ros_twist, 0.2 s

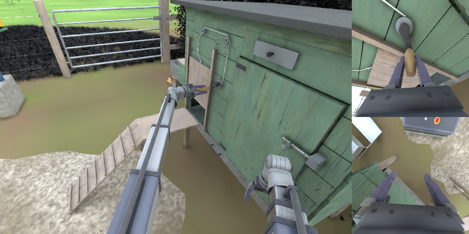R 510 -140 781, 0 0 -100, -4 100 0, 80. L 1015 238 975, 82 -55 -18, -45 -41 -79, 29. Camera 42 33 1496, 74 30 -60, 38 -93 0

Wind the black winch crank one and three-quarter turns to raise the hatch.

right_twist: {linear: {x: 0.000, y: 0.000, z: 0.000}, angular: {x: 0.00, y: 0.00, z: 0.00}}
right_gripper: {position: 0.080}
left_twist: {linear: {x: 0.039, y: 0.038, z: 0.117}, angular: {x: 1.46, y: -1.44, z: 0.01}}
left_gripper: {position: 0.000}
